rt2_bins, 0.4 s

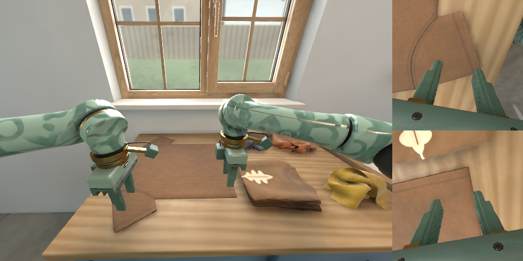R 587 -103 851, 0 -1 -100, -100 -2 0, 42. L 514 184 854, -1 0 -100, -100 1 1, 41. Base. Head 0 26. Camera 279 0 1161, 90 0 -44, 0 -100 0

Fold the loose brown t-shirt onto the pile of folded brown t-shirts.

0 132 127 106 128 128 128 158 129 129 105 126 127 128 160 128 128 128 128 128
